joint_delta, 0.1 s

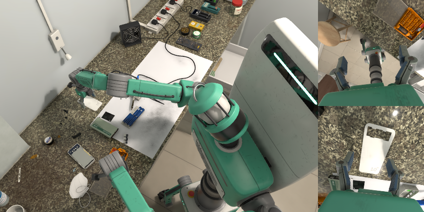R joints 111 12 -48 67 48 -60 -10, 531 -642 258, 0 0 -100, -76 -65 0, 82. L joints 113 3 80 82 114 85 -104, 472 -48 417, 0 0 -100, 0 -100 0, 116. Torso joints 234. Base. Camera 420 352 1522, -17 -54 -83, -94 33 -2

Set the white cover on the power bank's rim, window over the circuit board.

R497505501495500500499500 B500500500
